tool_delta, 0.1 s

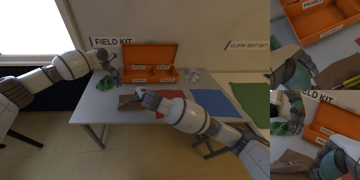R 11 538 441, -21 96 20, -1 -21 98, 0, tips 20 48 154, 31 64 155, 6 62 154. L -130 510 566, 27 76 -60, -14 -58 -80, 31, tips 22 -32 153, 30 -83 155, 6 -83 155. Base. Head 0 45. Camera 1447, 0 71 71, 100 0 0

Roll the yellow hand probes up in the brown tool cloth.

Rt502518494i498487495m500496498 L500500500500500500501t500500500i500500500m500500500 B500500500
